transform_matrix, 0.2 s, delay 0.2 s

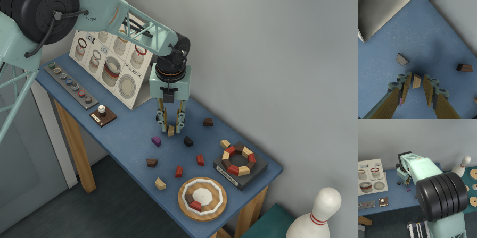R 867 106 35, 0 0 -100, 65 -76 0, 34. Base. Camera 279 -566 1069, 45 49 -75, 74 -68 0
matrix: 0.762 0.648 0.001 0.867 0.648 -0.762 0.000 0.106 0.001 0.000 -1.000 0.035; gripper: 0.034
base: 0.000 0.000 0.000

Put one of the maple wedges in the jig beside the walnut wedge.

matrix: 0.762 0.648 0.001 0.867 0.648 -0.762 0.000 0.106 0.001 0.001 -1.000 0.034; gripper: 0.013
